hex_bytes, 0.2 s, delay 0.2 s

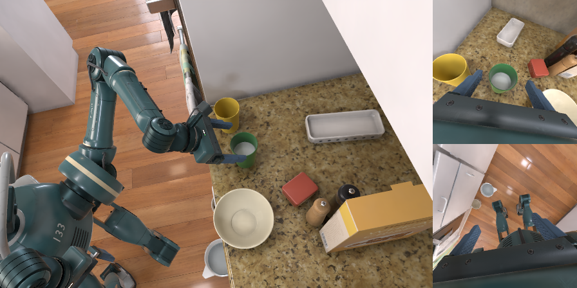R -369 673 36, 0 100 0, -58 0 -82, 110. L -42 664 360, 72 65 23, 31 -1 -95, 93. Camera 797, -11 88 47, 99 13 0

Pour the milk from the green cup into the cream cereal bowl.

800800800800800800000800800800800800800274
